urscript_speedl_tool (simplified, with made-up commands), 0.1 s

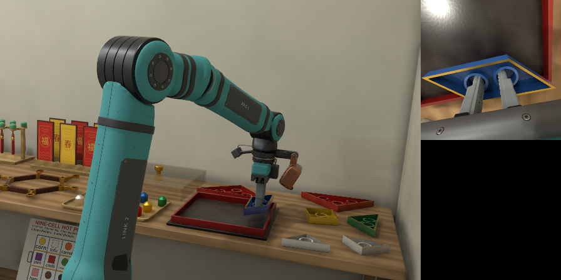R 171 417 1354, 0 100 1, 25 0 97, 23. Camera 468, 1 18 98, 100 -7 0

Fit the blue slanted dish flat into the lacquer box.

speedl(in_tool([-0.002, -0.001, 0.020, 0.00, 0.00, 0.00]), a=5)
rq_move(213)
